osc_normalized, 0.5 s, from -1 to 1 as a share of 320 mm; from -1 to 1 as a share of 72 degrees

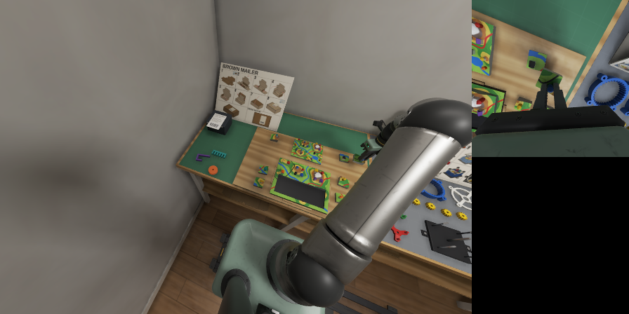R 601 -243 90, 0 0 -100, 43 -90 1, 12. Base. Camera -2 176 725, 51 20 -84, 37 -93 0

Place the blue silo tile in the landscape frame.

[-0.260, 0.368, 0.028, -0.001, 0.000, 0.025, 1.00, 0.000, 0.000, 0.000]
